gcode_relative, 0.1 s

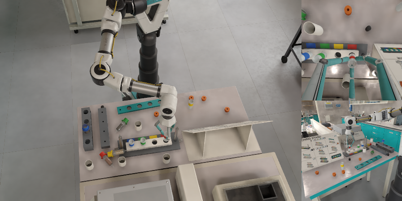R 622 -193 100, 2 0 -100, 70 71 2, 23, tips 0 -15 199, 16 10 199, -17 11 200. Base. Camera 1296 -630 1624, -50 25 -83, 44 90 1

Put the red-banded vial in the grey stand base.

G91 G1 X0.0 Y0.0 Z0.0 A0.0 B0.0 C0.0 S8.6
